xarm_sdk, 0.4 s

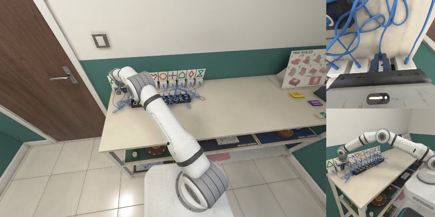R 753 382 47, 38 2 -93, -4 100 1, 10. Base. Camera 1 143 687, 64 -6 -76, -9 -100 0
arm.set_servo_cartesian([753.3, 381.8, 46.7, 179.7, 22.1, -178.1])
arm.set_gripper_position(79)
base.move(0.0, 0.0, 0.0)

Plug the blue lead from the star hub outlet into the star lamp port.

arm.set_servo_cartesian([766.3, 383.1, 48.0, 179.7, 22.1, -178.0])
arm.set_gripper_position(1)
base.move(0.1, 0.0, 0.0)
